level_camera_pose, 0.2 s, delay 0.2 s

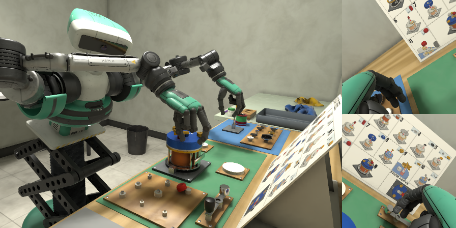R 66 223 624, 16 99 -5, 83 -16 -53, 41, tips 15 20 125, 23 75 126, 6 76 125, -10 40 66, -21 39 60. L 235 224 932, 0 100 0, -89 0 45, 29, tips 15 -24 124, 24 -69 125, 6 -69 125, -10 -40 66, -22 -40 59. Base. Camera 356, 1 25 97, 100 -5 0
R517556406516599495583484447041t500500500i500500500m500500500r500500500l500500500 L559556483500600500411500545029t500500500i500500500m500500500r500500500l500500500 B500500500

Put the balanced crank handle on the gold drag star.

R525564392508600498584492447039t500501500i500497500m500498500r500500499l501500499 Lt500501501m499500501l501500499
